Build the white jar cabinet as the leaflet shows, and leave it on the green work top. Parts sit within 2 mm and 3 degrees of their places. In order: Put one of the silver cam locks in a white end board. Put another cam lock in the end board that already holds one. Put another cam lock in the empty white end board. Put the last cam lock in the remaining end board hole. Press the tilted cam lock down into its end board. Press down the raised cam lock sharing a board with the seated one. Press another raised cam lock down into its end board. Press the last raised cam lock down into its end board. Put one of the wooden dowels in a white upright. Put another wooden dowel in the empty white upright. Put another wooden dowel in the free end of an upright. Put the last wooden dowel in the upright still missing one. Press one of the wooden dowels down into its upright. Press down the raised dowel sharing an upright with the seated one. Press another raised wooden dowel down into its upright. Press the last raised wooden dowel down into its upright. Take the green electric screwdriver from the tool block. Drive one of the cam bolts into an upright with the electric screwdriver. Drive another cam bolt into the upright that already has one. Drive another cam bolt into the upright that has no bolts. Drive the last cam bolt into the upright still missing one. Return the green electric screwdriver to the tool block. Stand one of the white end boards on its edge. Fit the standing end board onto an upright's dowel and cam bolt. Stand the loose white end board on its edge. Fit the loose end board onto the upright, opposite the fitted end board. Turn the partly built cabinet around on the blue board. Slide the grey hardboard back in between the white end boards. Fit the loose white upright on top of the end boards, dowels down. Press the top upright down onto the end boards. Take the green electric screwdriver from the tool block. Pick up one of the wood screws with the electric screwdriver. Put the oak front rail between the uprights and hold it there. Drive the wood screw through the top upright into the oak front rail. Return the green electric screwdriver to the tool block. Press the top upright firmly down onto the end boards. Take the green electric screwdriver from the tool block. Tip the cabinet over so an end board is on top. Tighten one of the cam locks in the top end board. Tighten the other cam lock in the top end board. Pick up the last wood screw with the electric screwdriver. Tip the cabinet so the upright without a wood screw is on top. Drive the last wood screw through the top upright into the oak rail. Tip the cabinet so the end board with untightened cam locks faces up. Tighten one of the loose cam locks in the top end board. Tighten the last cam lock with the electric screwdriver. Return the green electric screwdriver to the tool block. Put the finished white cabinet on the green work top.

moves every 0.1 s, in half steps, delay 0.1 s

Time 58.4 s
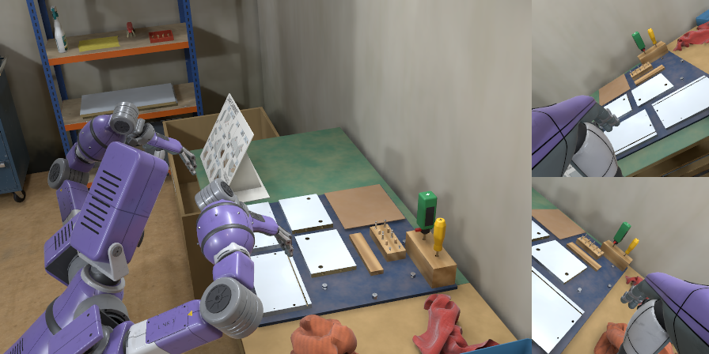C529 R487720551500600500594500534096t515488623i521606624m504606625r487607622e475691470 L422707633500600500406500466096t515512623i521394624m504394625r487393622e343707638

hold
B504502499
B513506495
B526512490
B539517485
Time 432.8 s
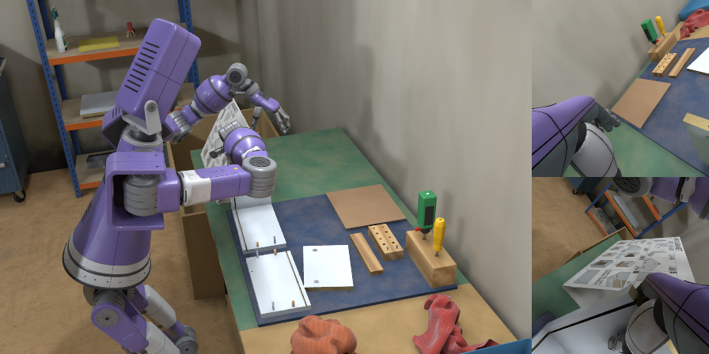C529 R466745702529595507470502595009t515534624i520558625m504557624r487555621e485697606 L490721733500600500403500523096t515512623i521396625m504394625r487393622e408716737

hold
hold
hold
hold
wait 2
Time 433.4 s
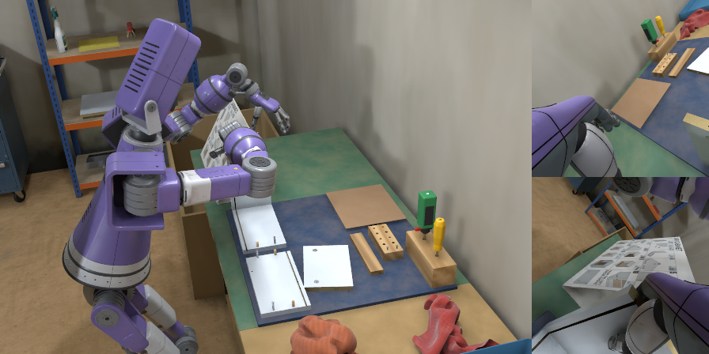C529 R466745702529595507470502595009t515534624i520558625m504557624r487555621e485697606 L490721733500600500403500523096t515512623i521396625m504394625r487393622e408716737

hold
hold
hold
hold
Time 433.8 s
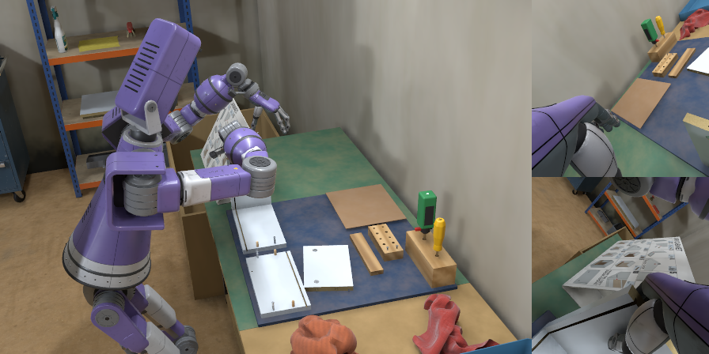C529 R466745702529595507470502595009t515534624i520558625m504557624r487555621e485697606 L490721733500600500403500523096t515512623i521396625m504394625r487393622e408716737

hold
hold
hold
hold
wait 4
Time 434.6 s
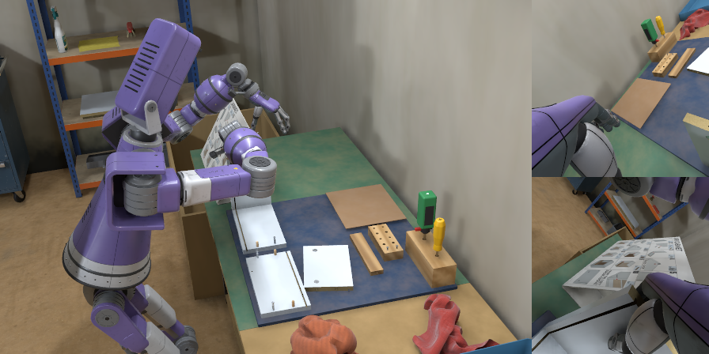C529 R466745702529595507470502595009t515534624i520558625m504557624r487555621e485697606 L490721733500600500403500523096t515512623i521396625m504394625r487393622e408716737

hold
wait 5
R501528498
R501520498
R502512501
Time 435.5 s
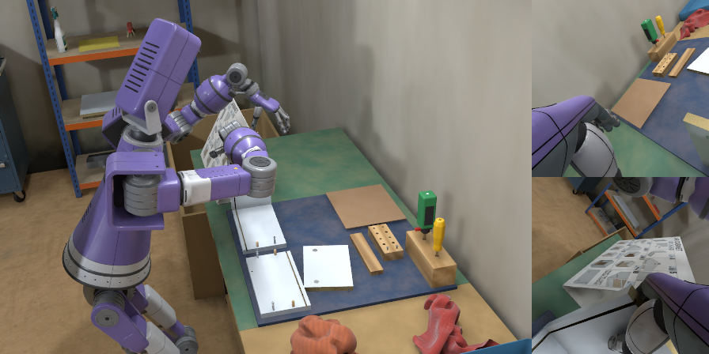C529 R466745702529595507470502595009t515534624i520558625m504557624r487555621e485697606 L490721733500600500403500523096t515512623i521396625m504394625r487393622e408716737

R500508500t505539481i500478490m501490496r501496498
R500506500t501514495i500492497m500497498r500498499
Rt500499500i501500500m500501500r500501500
Rt500499500i501501500r500501500
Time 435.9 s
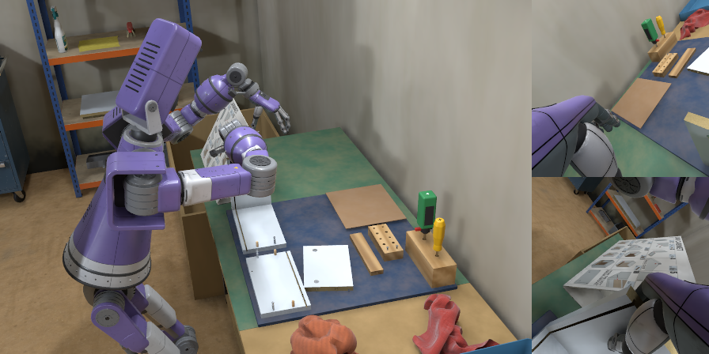C529 R466744702529596506470503595010t515532624i519559625m504557624r487556621e485697607 L490721733500600500403500523096t515512623i521396625m504394625r487393622e408716737

Rt500499500i500502500m500502500r500502500
Rt500499500i500502500m500502500r500503500
Rt500495499i501506500m500506500r500508500
Rt500489500i501512500m500512501r500512500
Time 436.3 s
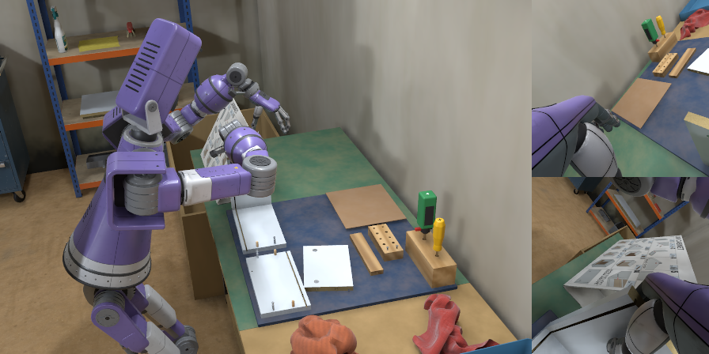C529 R466745702529596506470504595015t515530624i520561625m504560624r487558621e485697607 L491721733500600500403500523096t515512623i521396625m504394625r487393622e408716737

Rt500489500i501513500m500514501r500515501
Ri501508500m500510501
Rt500497500
Ri500501500r500502500
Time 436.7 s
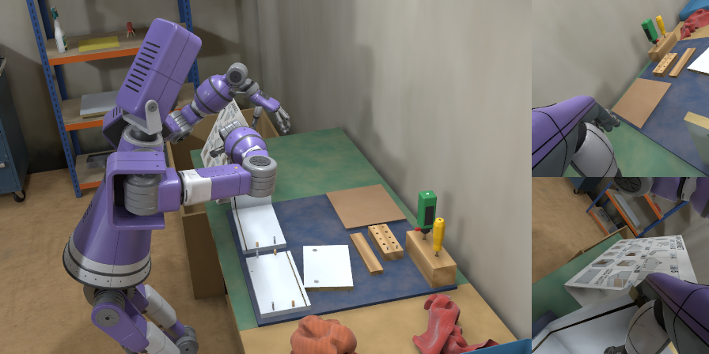C529 R466745702529596506470503595039t515519624i521574625m504574625r487574622e485697607 L491721733500600500403500523096t515512623i521396625m504394625r487393622e408716737

R499498502
R493478499
R486454499
R480436496
R478432495t500501500e502446507
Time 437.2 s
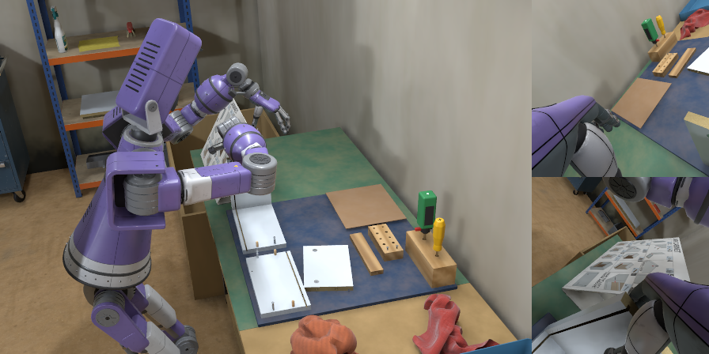C529 R465742702529596506470503595041t515519624i521574625m504574625r487575622e485695607 L491721733500600500403500523096t515512623i521396625m504394625r487393622e408716737

R480434496e502430504
R484448497e499434504
R491470498e499460502
R496490499
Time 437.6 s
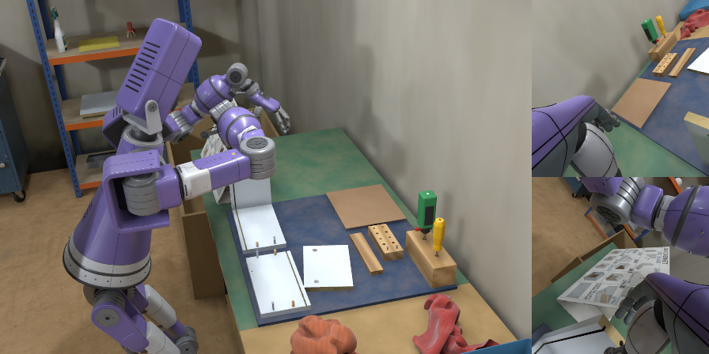C529 R461727701529596506470503595040t515519624i521574625m504574625r487575622e485682608 L491721733500600500403500523096t515512623i521396625m504394625r487393622e408716737

R500500500
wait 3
R500502500
hold
R500502500
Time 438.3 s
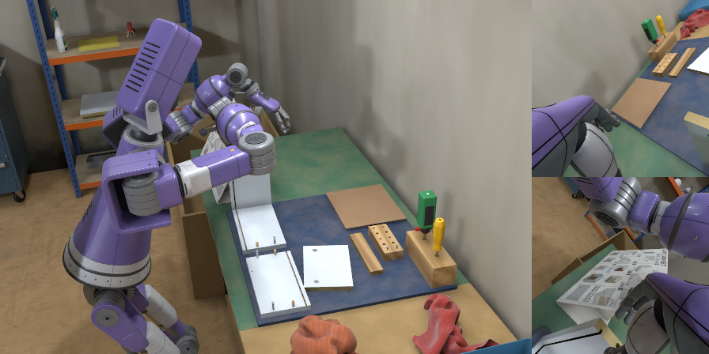C529 R460726701529596506470503595040t515519624i521574625m504574625r487575622e485680608 L491721733500600500403500523096t515512623i521396625m504394625r487393622e408716737

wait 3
B500497500
B500494500
B500490500
B500486500
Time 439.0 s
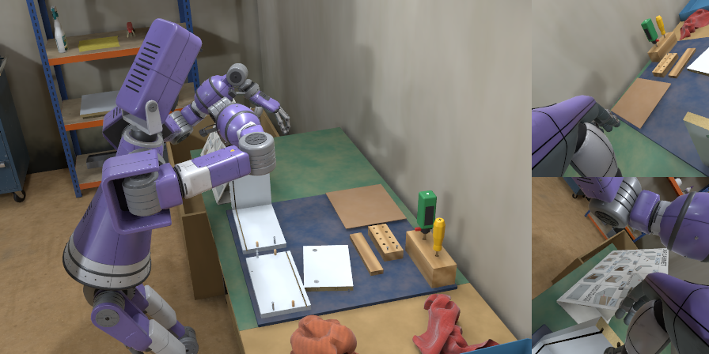C529 R460726700529596505470504595040t515519624i521574625m504574625r487575622e486681607 L491722733500600500403500523096t515512623i521396625m504394625r487393622e409716736

R501500498 B501482500
B501479501
B501475501
B500472501
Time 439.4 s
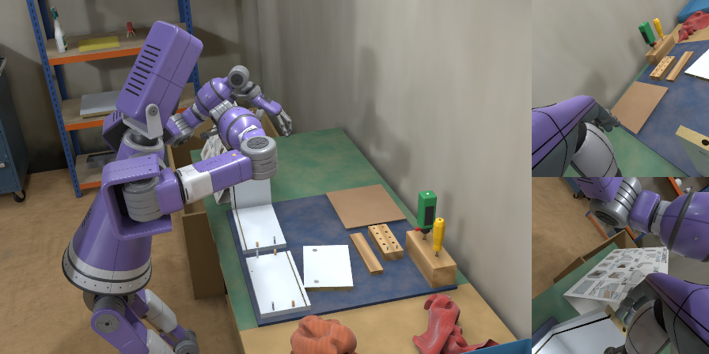C529 R462726694529596505470504595040t515519624i521574625m504574625r487575622e487681600 L492722726500600500403500523096t515512623i521396625m504394625r487393622e410716729

B500470500
B501467500
B501464501
B501463501
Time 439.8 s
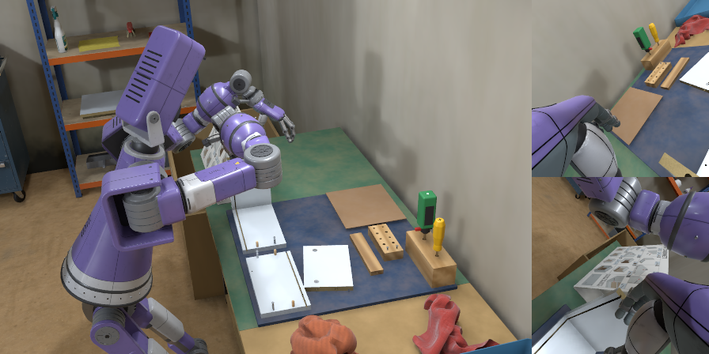C529 R465726681529596506470504595040t515519624i521574625m504574625r487575622e490681588 L495722714500600500403500523096t515512623i521396625m504394625r487393622e413716717

B501462501
B501461501
B501461501
B501460500
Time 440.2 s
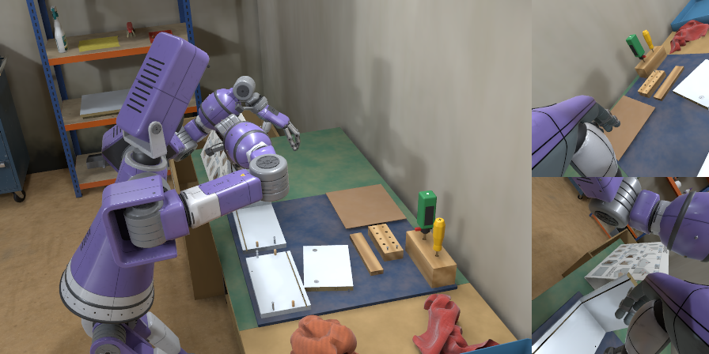C529 R468726666529596506470503595040t515519624i521574625m504574625r487575622e494681573 L498721698500600500403500522096t515512623i521396625m504394625r487393622e416716701

B500460500
B500461501
B501462501
B501464501
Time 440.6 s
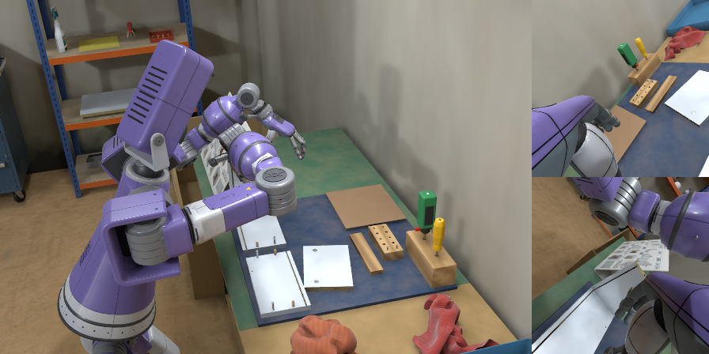C529 R472726650529596506469503595040t515519624i521574625m504574625r487575622e498681557 L502721682500600500403500522096t515512623i521396625m504394625r487393622e420716685

B501465500
B501468500
B501471501
B500474501
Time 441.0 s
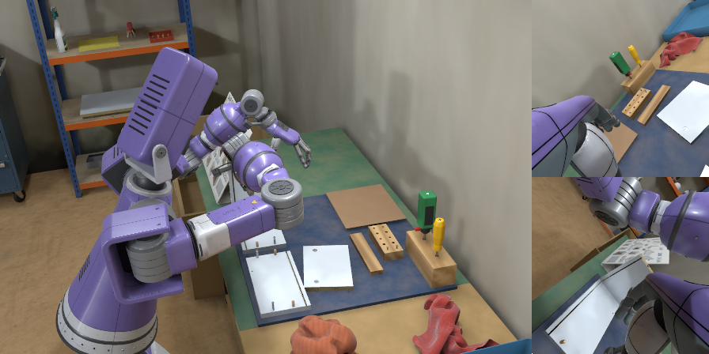C529 R475726637529596506469503595040t515519624i521574625m504574625r487575622e501681542 L505721669500600500403500522096t515512623i521396625m504394625r487393622e423716670

B500477501
B500480500
B501483500
B501487500
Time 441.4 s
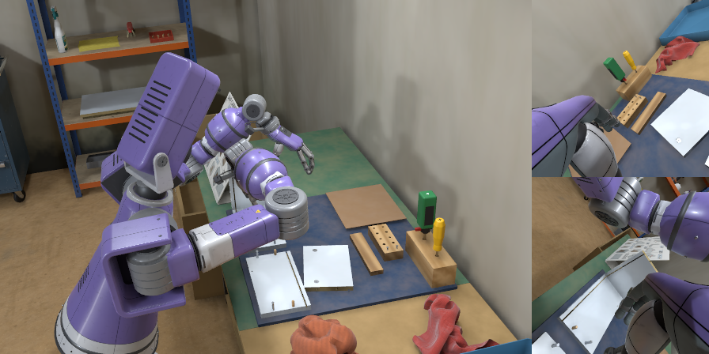C529 R478726626529596506469503595040t515519624i521574625m504574625r487575622e503681533 L507721658500600500402500522096t515512623i521396625m504394625r487393622e425716661

B500491500
B500495500
hold
hold
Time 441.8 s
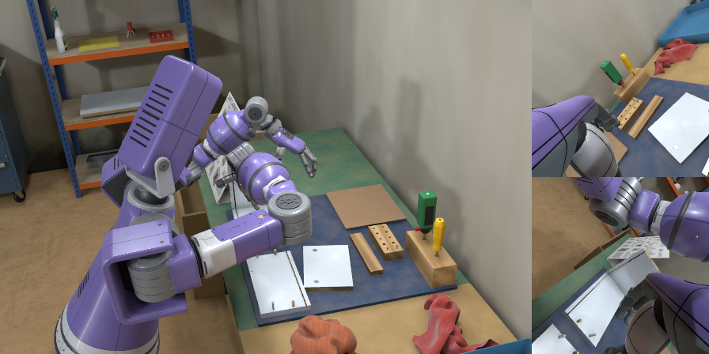C529 R479726621529596506469503595040t515519624i521574625m504574625r487575622e505681529 L509721654500600500402500522096t515512623i521396625m504394625r487393622e426716657

hold
hold
hold
hold
hold
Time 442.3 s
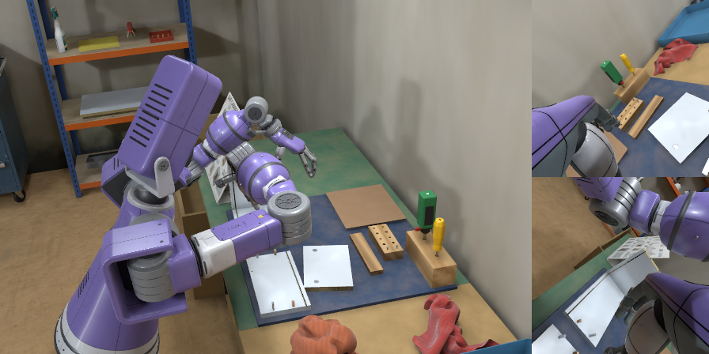C529 R479726622529596506469503595040t515519624i521574625m504574625r487575622e505681529 L508721654500600500402500522096t515512623i521396625m504394625r487393622e426716657

hold
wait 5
R523508491504508501500t500494500i500506500m500506500r500506500 L521514494498498496500
R547516482510518503500t500488500i500512500m500512500r500512500 L544528488495496490500
R573526472515526504500t500483500i500516500m500516500r500516500 L571544481493494486500
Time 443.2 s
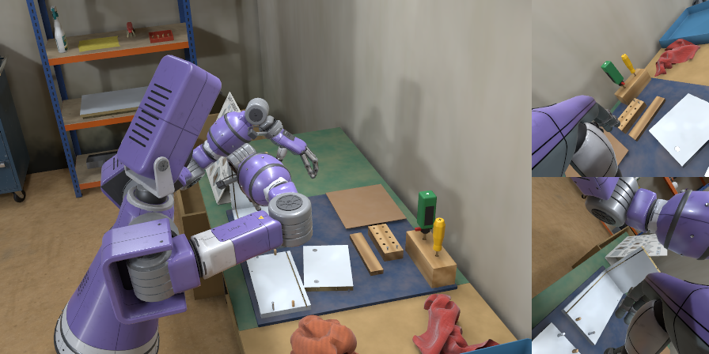C529 R482727621529596507473502596045t515517624i521577625m504577625r487578622e505681527 L511723653502600499402502521096t515512623i521396625m504394625r487393622e427717656

R585528467517530504500t500482500i500517500m500518500r500518500 L585550477493492484500
R589532465517532504500t500482500i500514501m500518500r500515499 L590556474491492482500
R591532467519534505500t500484499i500514499m500516500r500513500 L592558475491492482500
R588532467519534505500i500509499r500509500 L589558475491492482500
